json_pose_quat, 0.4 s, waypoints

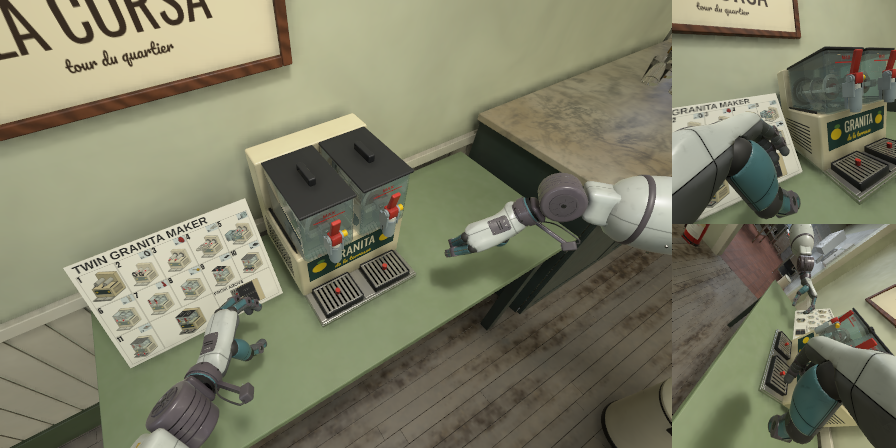R 615 -332 168, 39 -4 -92, 19 98 4, 38, tips 21 18 153, 21 98 155, 9 55 92. L 707 210 138, 25 -53 -81, -91 16 -38, 60, tips 22 -18 154, 34 -98 154, 9 -98 155. Base. Camera 323 198 869, 58 -31 -75, -50 -87 -2
{"right": {"position": [0.615, -0.332, 0.168], "rotation": [0.202, 0.099, 0.974, 0.001], "gripper": 0.038, "thumb": [0.021, 0.018, 0.153], "index": [0.021, 0.098, 0.155], "middle": [0.009, 0.055, 0.092]}, "left": {"position": [0.707, 0.210, 0.138], "rotation": [0.063, 0.574, -0.760, 0.298], "gripper": 0.060, "thumb": [0.022, -0.018, 0.154], "index": [0.034, -0.098, 0.154], "middle": [0.009, -0.098, 0.155]}, "base": [0.000, 0.000, 0.000]}

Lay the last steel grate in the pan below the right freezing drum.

{"done": true}
